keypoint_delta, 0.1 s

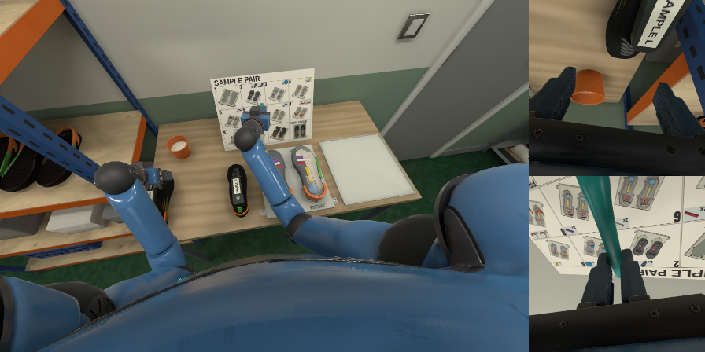R -12 498 580, 18 32 93, -98 8 16, 15. L -382 558 314, -21 85 48, -97 -13 -20, 94. Base. Head -10 60. Camera 702, 0 87 50, 100 0 0

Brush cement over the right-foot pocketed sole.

R540500514515516486544515486 L500500500 B500500500 E499500
